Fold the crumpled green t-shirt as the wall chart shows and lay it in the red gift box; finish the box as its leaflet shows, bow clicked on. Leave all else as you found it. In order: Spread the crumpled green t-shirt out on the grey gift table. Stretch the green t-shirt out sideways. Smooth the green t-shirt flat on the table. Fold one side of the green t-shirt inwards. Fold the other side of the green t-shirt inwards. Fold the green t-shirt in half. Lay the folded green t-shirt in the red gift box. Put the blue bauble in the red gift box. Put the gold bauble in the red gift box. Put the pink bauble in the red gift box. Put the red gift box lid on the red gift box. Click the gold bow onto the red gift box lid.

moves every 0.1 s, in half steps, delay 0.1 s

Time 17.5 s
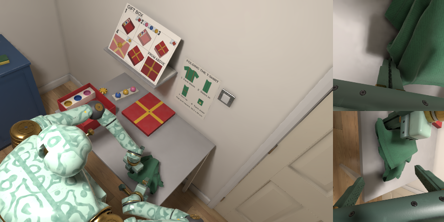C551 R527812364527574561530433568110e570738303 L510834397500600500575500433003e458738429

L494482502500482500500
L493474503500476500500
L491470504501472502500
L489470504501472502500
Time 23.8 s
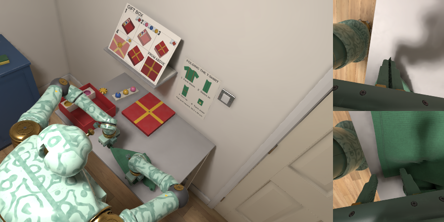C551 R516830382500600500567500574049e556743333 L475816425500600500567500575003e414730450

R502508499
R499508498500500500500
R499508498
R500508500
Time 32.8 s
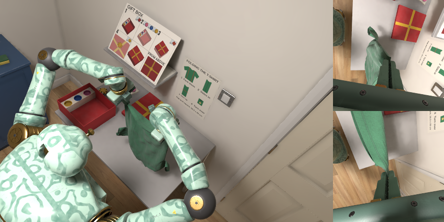C551 R542717384523594525562466570003e558676306 L496716425522594526563466570003e417676438

hold
hold
hold
hold
hold
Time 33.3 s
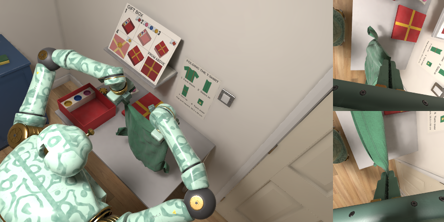C551 R542717384523594525562466570003e558676306 L496716425522594526563466570003e417676438

hold
hold
hold
hold
hold
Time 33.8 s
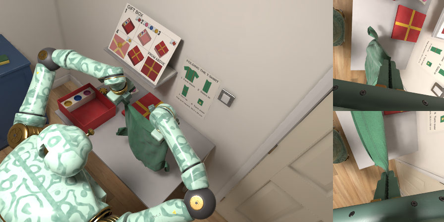C551 R542717384523594525562466570003e558676306 L496716425522594526563466570003e417676438

hold
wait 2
R495500493 L493500494
R488500487 L487502490
R480500482502502499500 L480502482501500497500
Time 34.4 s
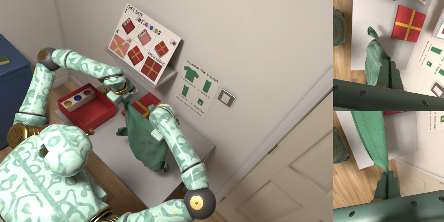C551 R542717383523594525562466570003e558675305 L495716425522594526563466570003e416676438

R476500477 L473500476
R472500473501500497500 L470502473502500499500
R469500471 L469504471502500499500
R469502471502500499500 L469502471
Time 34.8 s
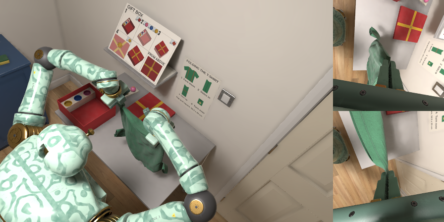C551 R536717378524593526562464570003e557673302 L489717420524593527562464569003e412676438

R467502470502500499500 L469502471502500499500
R468502470502500499500 L469504471
R469500471502500499500 L467504472501500497500
R469500471501500497500 L468502474501500497500
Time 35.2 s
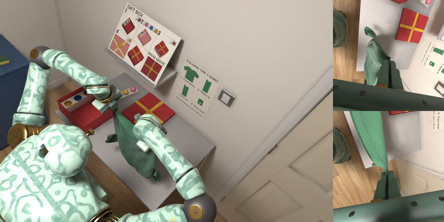C551 R529718372525593528562463569003e556671298 L483717413525593528562463569003e408676438

R467502472501500497500 L467502472502500499500
R467502472502500499500 L469504471502500499500
R469502471502500499500 L469504471
R472502473 L472502473502500499500
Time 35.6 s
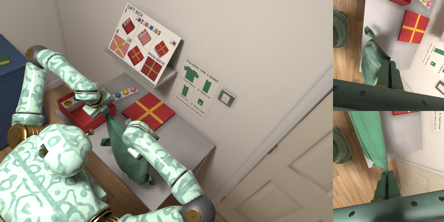C551 R522718366526592529562461568003e554668295 L476718407527592529561461568003e405675438

R472502474 L473502476
R479500480502500499500 L480502482
R486500486 L487500488
L493500492502500499500
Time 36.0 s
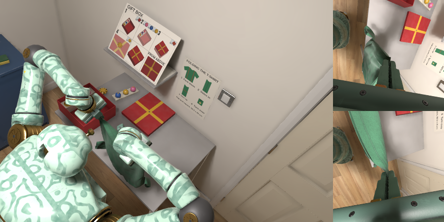C551 R517719361527591530561459568003e552665293 L470719403527592530561460568003e404675438

L497500497
hold
hold
L500500500
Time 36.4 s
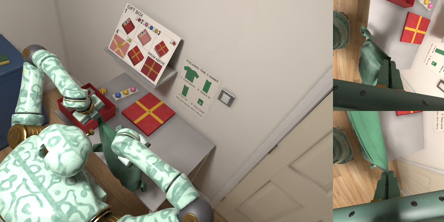C551 R516719361527592530561460568003e552665293 L470719402527591530561459568003e404674437

R500506500 L500506500
R500518500e499514503 L501518502e505522507
R501532502e501530504 L501532502498500501500e508540510
R501544502e505540507 L503544501e512548513
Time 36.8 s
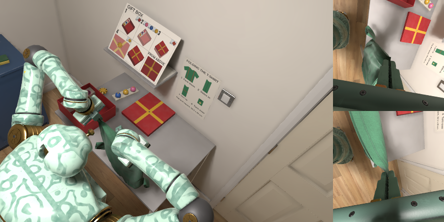C551 R516722361527592530561460568003e552669294 L470722402527591530561459568003e405679439

R501550502e506540509 L503550501e513548512
R502546499e506540509 L500548500e513546512
R499540498500500500500e505538507 L499540498e513542510
R499540498e505538507 L499540498e513542510
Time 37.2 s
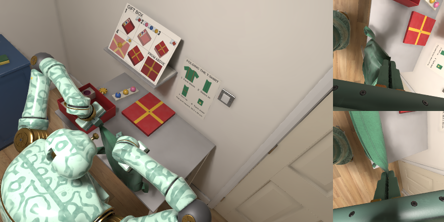C551 R517733361527591530561460568003e554678296 L470733403527592530561460568003e408689442

R500540500e505536507 L500540500e513540510
R500536500e505534507 L500536500e512538508
R497534499e505534507 L497534499e512538508
R497536499e505534507 L497536499e512538508
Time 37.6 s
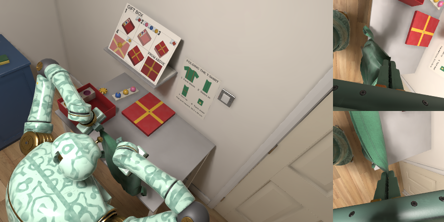C551 R517741361527592530561460568003e555686297 L470741403527592529561460568003e411698444

R499534498e504534505 L499536498e514536507
R499528496e501532504 L499528498e513534506
R499516496e500524500 L497516497e508526503
R497504497e497510499 L497504497502498499500e504510500
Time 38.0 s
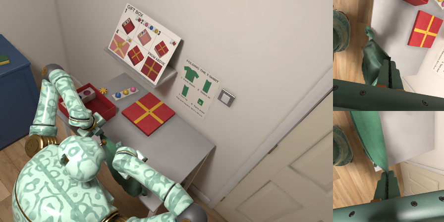C551 R517749361527592530561460568003e556693298 L470749402527592529561460568003e413706445

hold
L499500498500500500500
hold
hold
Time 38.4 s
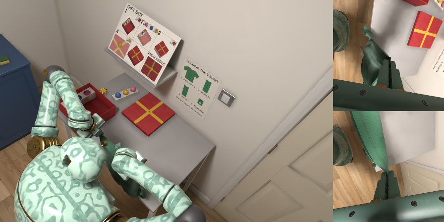C551 R516748360527592530561460568003e556693298 L470749402527591530561459568003e414706445

hold
hold
hold
hold
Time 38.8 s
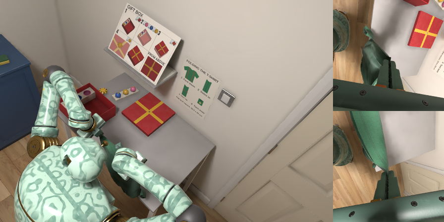C551 R516749361527592530561460568003e556693298 L470749402527591530561460568003e414706445

hold
hold
hold
hold
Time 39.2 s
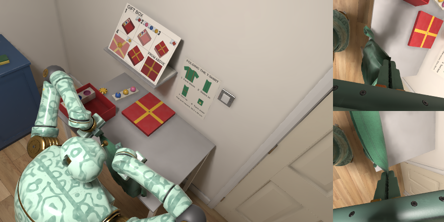C551 R516749361527592530561460568003e556693298 L470749402527591530561460568003e414706445

hold
hold
hold
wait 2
B502501498
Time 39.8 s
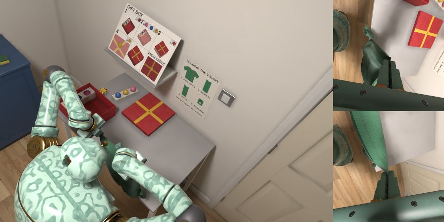C551 R516749361527592530561460568003e556693298 L470749402527591530561460568003e414706445

B507504494
B512507490
B516509487
B520511484
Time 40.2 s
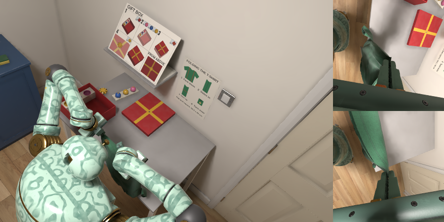C551 R518749363527592530563460567003e556693300 L473749406528591529562460567003e418706451

B523513481
B525514479
B526514479
B525514479
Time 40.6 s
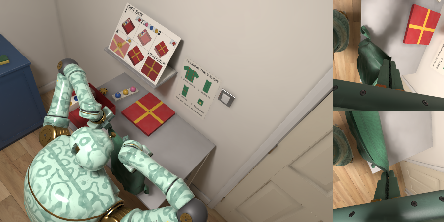C551 R524749370529592528567460563003e558693305 L481749415529591528566460563003e430706464

B524513480
B522512483
B518510485
B514508488
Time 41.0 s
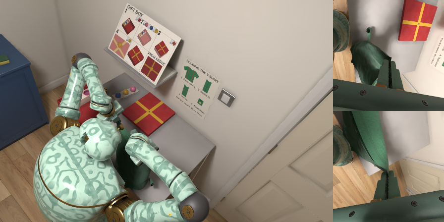C551 R529749377530592526570460559003e559693309 L489749424531592526570460559003e441706475

B510506492
hold
hold
hold
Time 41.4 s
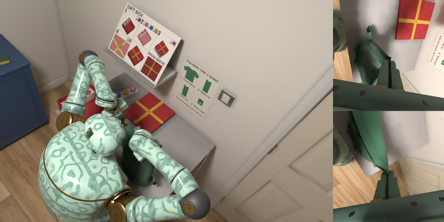C551 R531749379531592525571460557003e560693310 L492749427531592525571460558003e443706478

hold
hold
hold
hold
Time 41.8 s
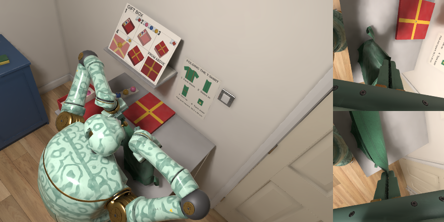C551 R531749379531592525571460557003e560693310 L492749427531591525571460558003e443706478

hold
hold
hold
hold
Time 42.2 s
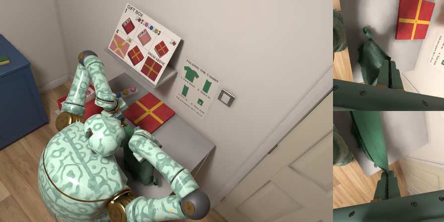C551 R531749378531592526571460557003e560693310 L492749427531591525571460558003e443706478

hold
hold
hold
hold
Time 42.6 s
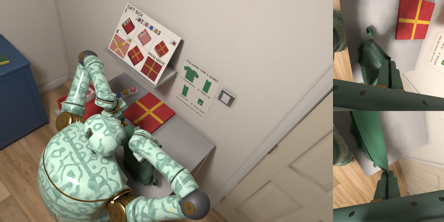C551 R531749378531592526571460557003e560693310 L492749427531591525571460558003e443706478

hold
hold
hold
hold
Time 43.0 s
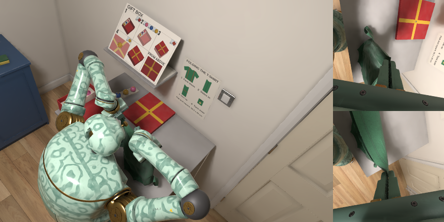C551 R531749378531592526571460557003e560693310 L492749427531591525571460558003e443706478

hold
hold
hold
hold
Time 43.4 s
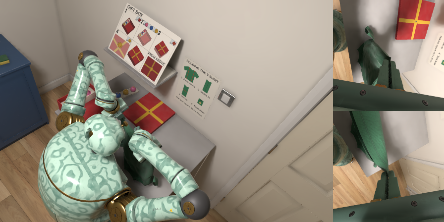C551 R531749378531592526571460557003e560693310 L492749427531591525571460558003e443706478

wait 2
R505506502 L506506504
R513516506499500503500e523522514 L512516508499500503500
R522526513496500506500e535534523 L520524513496502506500
R530532516496502506500e532536521 L531532518496502506500
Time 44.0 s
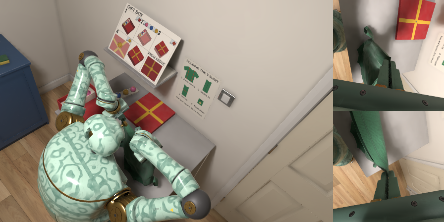C551 R533751379530592525572461558003e564697313 L494751428530592524572461558003e445708480

R533536519495502504500 L532536521495500504500
R534540521496500506500 L535536523495500504500
R534542521496500506500 L536538524494502507500
R537540522496502506500 L536540524494502507500
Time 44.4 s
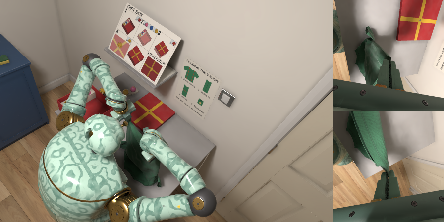C551 R541760384525595521574468559003e571705317 L502760433526594521574467559003e448715483

R535538523496502506500 L536540524494502507500
R533540523494500507500 L534540525496500506500
R533540523493500505500 L533538523496500506500
R536540524495500504500 L536538524494502507500
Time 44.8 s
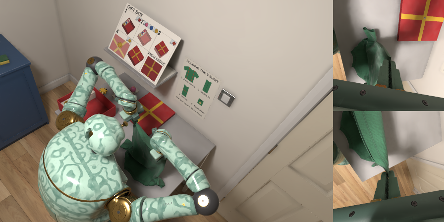C551 R549769389520597516576475560003e576714321 L510769439520597516576474560003e451721485

R534538525496500506500 L536538526495502504500
R535538527496502506500 L535538527495500504500
R535538527496502506500 L535536527496500506500
R535538527496500506500 L535536527496500506500
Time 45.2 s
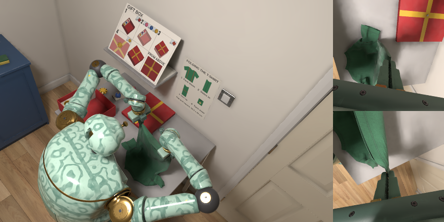C551 R557778395516598512577481560003e579722325 L518778445515598512577480560003e454727486

R535538527496500506500 L535536527495500504500
R535538529498500505500 L535536527495500504500
R533538530498500505500 L535538527496500506500
R533538528496500506500 L535538527494500507500
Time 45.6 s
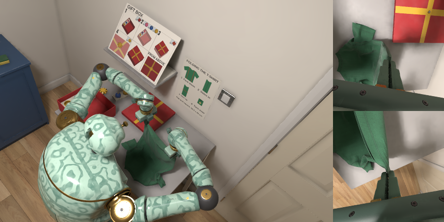C551 R565787401511599508578486561003e581729330 L526787451511599509578486561003e459732485

R533540528496500506500 L535538527495500504500
R532540526496500506500 L532540526495500504500
R531540524496500506500 L531540524496500506500
R531542524496500506500 L531540524496500506500
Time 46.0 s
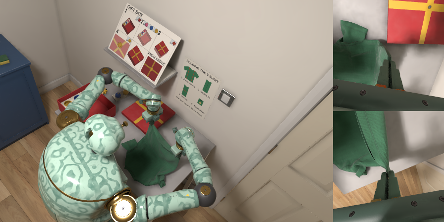C551 R572796407505600504578493562003e582737336 L533796457505600505579493561003e465737484

R529544523496500506500 L531542524494500507500
R527544524494500507500 L529544523494500507500
R527544524494500507500 L529544523493500505500
R526546522496500506500 L529546523495500504500
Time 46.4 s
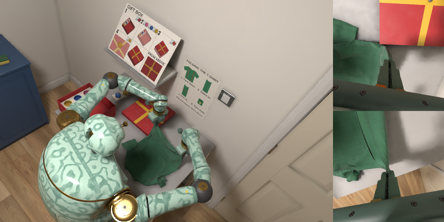C551 R579806413500600500578500562003e581745343 L540806463500600500579500561003e471743482

R526546522496500506500 L528546521496500506500
R526546522494500507500 L527546519494500507500
R525548520494502507500 L525546520494500507500
R523548519494502507500 L523548521495500509500
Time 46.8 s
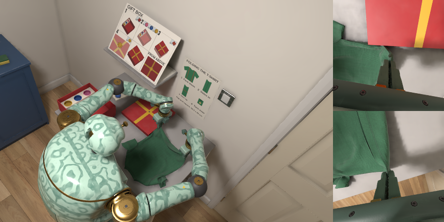C551 R586817418494600495578508562003e577753352 L547817468494600495579507561003e479749476

R522544517494500507500 L523546519495500509500
R519540516494500507500 L521540515494500507500
R513532512496500506500 L515532511495500504500
R507522508497500503500 L509522507497500503500
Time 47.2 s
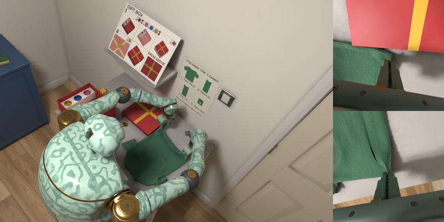C551 R590827421487599490578516561003e571760362 L551827472488599490578516561003e488756468

R503510503 L503510503
hold
L500498500
hold
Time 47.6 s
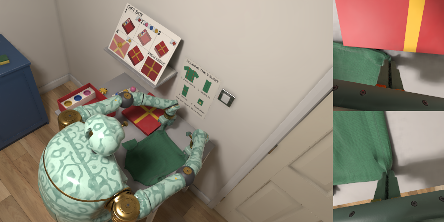C551 R591829422487599490578517561003e569761364 L552829472487599490578517560003e490757466

hold
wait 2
L497498499
R497496499
hold
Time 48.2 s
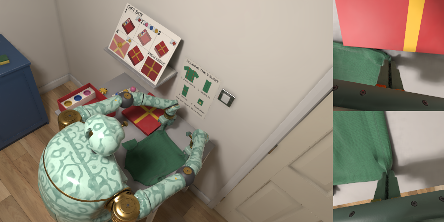C551 R591829422487599490578517561003e570761363 L552829472487599490578517560003e490757466

L499498498
hold
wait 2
R506504504498500501509 L503504503
R512510508500500500528 L507510508500500500528
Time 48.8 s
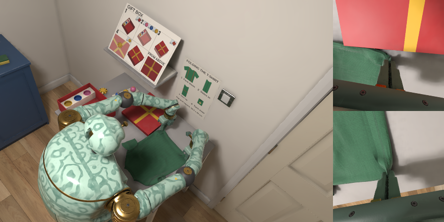C551 R592829422487599489578517561003e568761365 L552829472487599490578517560003e490758465

R510504509 L508504510
R507490506500500500530 L509490505500500500516
R503482503 L505482502
R501482502500500500506 L502482499
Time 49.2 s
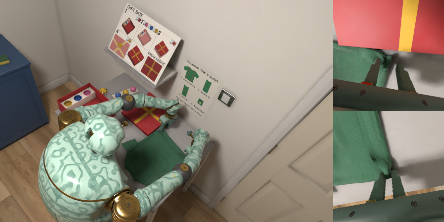C551 R594829424486598489578518561033e565762369 L554829474486598489578517560033e493758462

R500480500 L502480499
R500478500 L500478500500500500505
R498476501 L499474498
R498474501500498500504 L499472498
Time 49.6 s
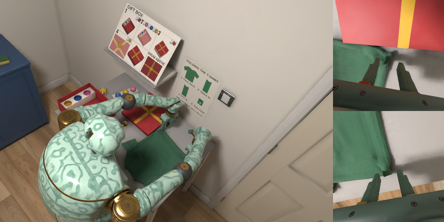C551 R594825424486598489578518561036e566759368 L555825474486598489578517560038e493755463

R500472500 L499470498
R498472501 L499472498
R498482501 L498480501
hold
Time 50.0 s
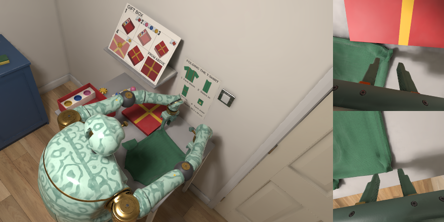C551 R594819425486598489577517561040e567757368 L555819474486599490578517561038e492752464

R499498498
hold
hold
R496494495501506497500 L494494496500504500500
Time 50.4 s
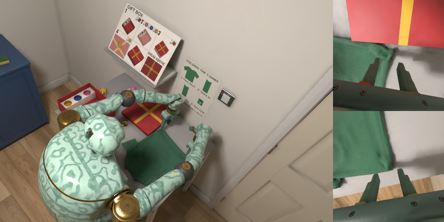C551 R594819424486598489577518561040e567757368 L555818474486598489578517561038e492752464

R490490491501512497500 L484490493501510497503
R485484484500516496500 L475484491502518495500
R480478478502520495500e535472454 L467480487502524495500
R477476475502524495500 L464476484502526495500
